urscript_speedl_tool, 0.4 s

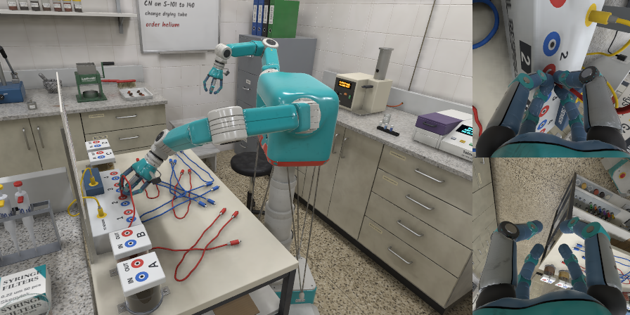R -121 404 1641, -29 96 -3, 9 0 -100, 34, tips 0 -24 124, 24 0 123, 0 24 123, -24 0 123. L -343 559 856, -62 71 -33, -1 -43 -90, 3, tips 0 13 119, 4 0 120, 0 -4 121, -14 0 121. Base. Camera 649, 2 44 90, 100 -4 0

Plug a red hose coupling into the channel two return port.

speedl(in_tool([0.000, 0.000, 0.000, 0.00, 0.00, 0.00]), a=5) # right
rq_move(186) # right
set_thumb([0.000, 0.000, 0.000]) # right
set_index([0.000, 0.000, 0.000]) # right
set_middle([0.000, 0.000, 0.000]) # right
set_ring([0.000, 0.000, 0.000]) # right
speedl(in_tool([-0.003, 0.002, -0.003, 0.00, 0.00, 0.00]), a=5) # left
rq_move(237) # left
set_thumb([0.000, 0.084, 0.064]) # left
set_index([0.130, 0.000, 0.122]) # left
set_middle([0.000, -0.135, 0.130]) # left
set_ring([-0.110, 0.000, 0.110]) # left
set_base([0.000, 0.000, 0.000])
